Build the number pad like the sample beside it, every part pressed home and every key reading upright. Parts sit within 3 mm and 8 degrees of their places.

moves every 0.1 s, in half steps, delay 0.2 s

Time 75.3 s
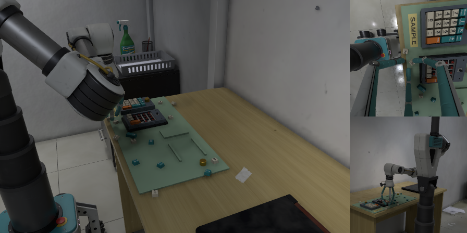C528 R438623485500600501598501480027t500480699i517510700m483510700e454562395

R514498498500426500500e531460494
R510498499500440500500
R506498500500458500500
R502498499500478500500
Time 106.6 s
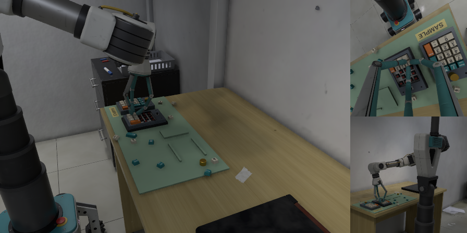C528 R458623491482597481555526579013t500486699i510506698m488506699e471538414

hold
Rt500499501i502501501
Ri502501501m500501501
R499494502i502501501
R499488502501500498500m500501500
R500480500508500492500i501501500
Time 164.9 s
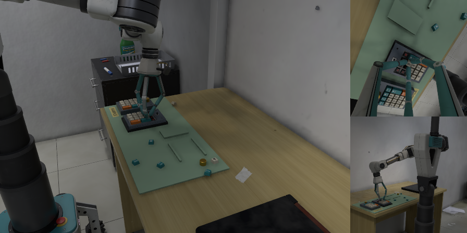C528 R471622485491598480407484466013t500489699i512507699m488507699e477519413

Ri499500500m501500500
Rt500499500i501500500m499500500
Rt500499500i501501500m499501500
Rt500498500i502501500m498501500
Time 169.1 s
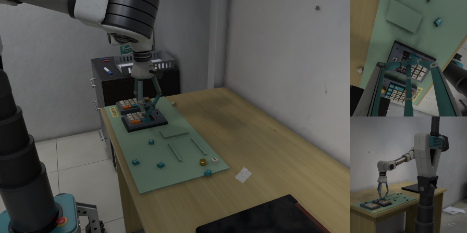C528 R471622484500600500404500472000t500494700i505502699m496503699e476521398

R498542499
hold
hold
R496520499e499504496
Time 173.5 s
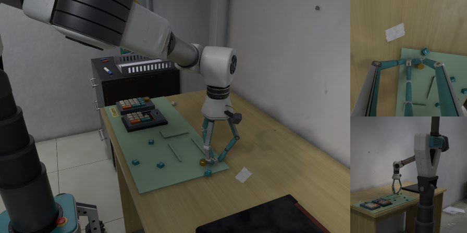C528 R526628423500600500400500502018t500485699i513508699m487508699e468515364

Rt500504498i495496497m503498498
R498494501t500506498i494496498
R498484501m503499499
R497470503t500504499
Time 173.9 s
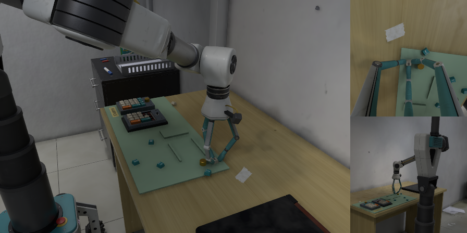C528 R526628423500600500400500502014t500486699i512508699m490506699e468515364

R490456511500506500500i495495498
R479448522498516501500
R461452546496532501500e505480505
R441460567495548503500
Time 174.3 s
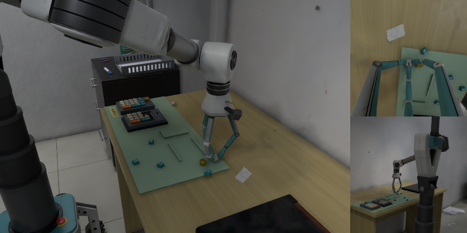C528 R526625423500600500400500502013t500487699i512508699m490506699e467514362

R425474591493562504500
R416486603490572503500
R408496612490578501500
R406498612488580501500e525518572
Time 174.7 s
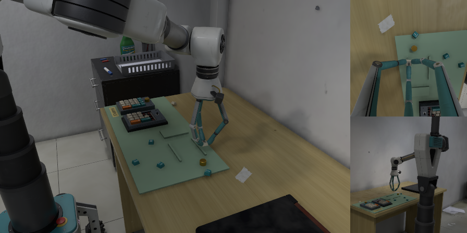C528 R518618433499600497404499527013t500487699i512508699m490506699e469511365

R406496614487580499500e526516580
R406496614487580499500e523518587
R406498612487580497500e520520592
R406498612489580497500e517520595
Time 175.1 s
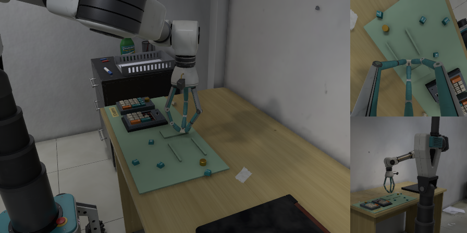C528 R502617452496600492427503568013t500487699i512508699m490506699e473514377

R406498612486580495500
R407498610486578493500
R413502602486572493500
R425506591488564493500
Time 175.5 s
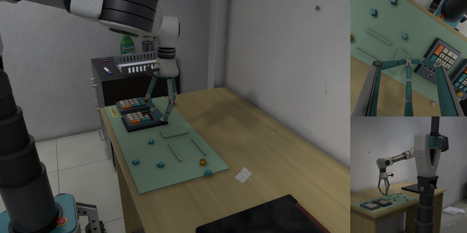C528 R485617471492599487466510594013t500487699i512508699m490506699e477517394

R441512567492548494500i495494498
R461514546495534495500
R479512522
R490508509
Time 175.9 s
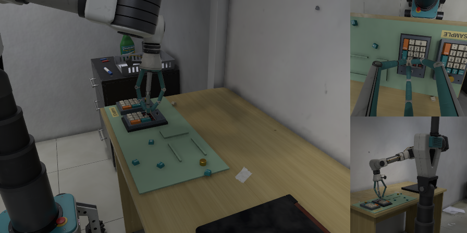C528 R472618487490598482505519598013t500487699i512508699m490506699e476522411

R497504503500502500500
hold
hold
hold
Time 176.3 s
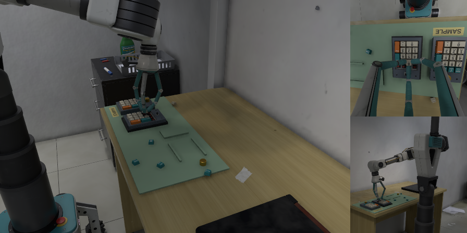C528 R469620490490598482513520597013t500487699i512507699m491506699e476524415

R498504499i495495498m501499500
R497510497499502498500
R497512497
hold
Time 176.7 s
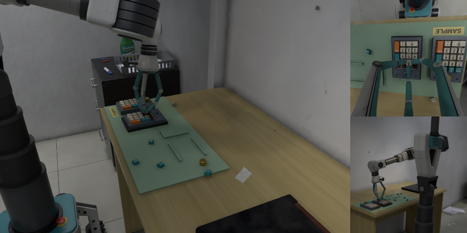C528 R469621490490598482513520597013t500487699i512507699m490506699e476525415

R498502501
R499500502
hold
R498500501t500503499i496496498
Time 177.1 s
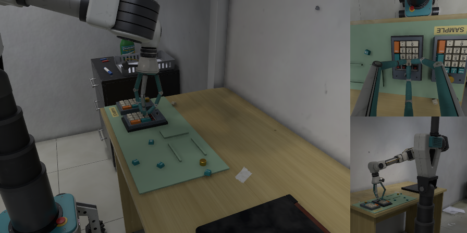C528 R469622489490598481514520597014t500487699i512507699m490506699e475526414

Rt500501500i499499500m501500500
Rt500499500i501500500m499500500
Rt500499500i501501500m499501500
Rt500498500i502501500m498501500
Rt500497500i502501500m497502500
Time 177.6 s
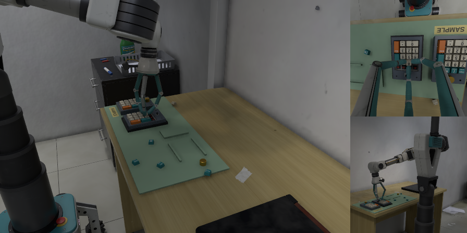C528 R470623489490598481514520597015t500486699i513508700m490506699e475526415

Rt500497500i503501500m497502500
Rm498501500
hold
R499494502
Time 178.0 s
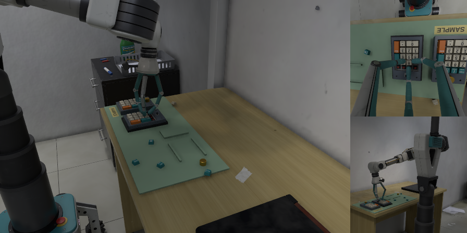C528 R470623489490598481514520597021t500483699i514509699m487508699e475526414

R499488502502500499500i503501500
R499482502509500495500
R500478500516502491500t500502500i498499500m502499500
R501480498522502488500t500505500i496498500m504498500e505488443
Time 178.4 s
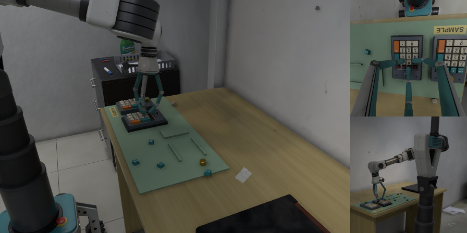C528 R470622489490598482514519597023t500482699i517510699m486508699e475525414

R503484495524500487500
R501488496520500489500t500505500i496498500m504498500
R499492496516500491500t500505500i496498500m504497500
Rt500505500i496498500
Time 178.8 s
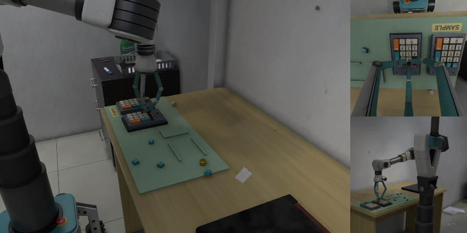C528 R471619490497600495515506599015t500487699i514508699m490506699e476524406

Rt500505500i496498500m504497500
Rt500505500i496498500m504498500
Rt500505500i496498500m504498500
Ri496498500
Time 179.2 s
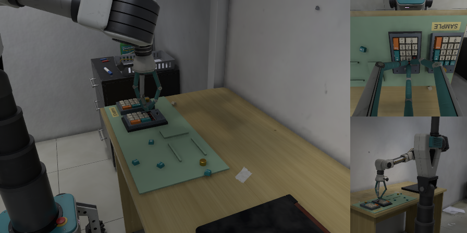C528 R471619490500600500515500599003t500493699i509505699m494503699e476524401

Ri496497500
Ri496497500
Rt500505498i496497498m505496498
R500498500t500507498i494496497m507495497
hold
Rt500506498m507495497
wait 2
R489504499
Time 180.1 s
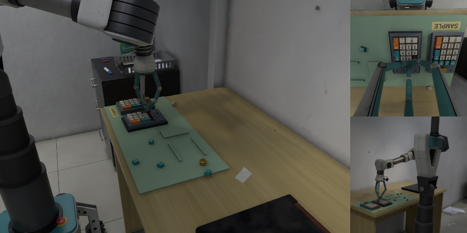C528 R471619490500600500516500599000t500496700i506504700m495504700e476524401

R480510495
R480514495
R487512497499500498500
R494510502
R496508501500502500500m507496497
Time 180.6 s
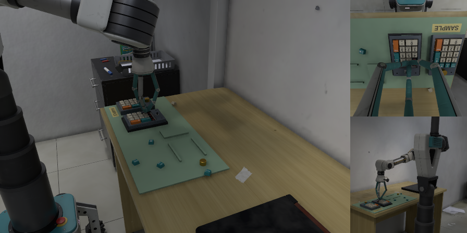C528 R469620489500600500516500599000t500496700i506504700m495504700e476525400

R496504501500506500500
R498500501500510500500t500505498
R498500501500510500500
hold
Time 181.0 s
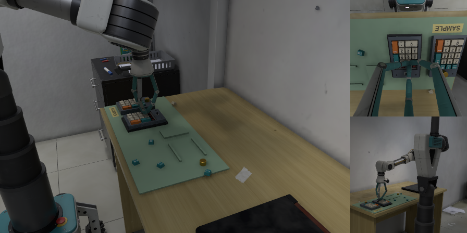C528 R469622489500600500517500599000t500496700i506504700m495504700e475526400

Rt500506498m507495498
R496502501m507495497
R496506501
R496510501
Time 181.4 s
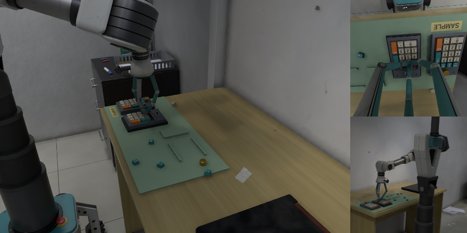C528 R469622489500600500521500598000t500496700i506504700m496504700e475527400

R498520501
R498532501
R496538501
R496542499
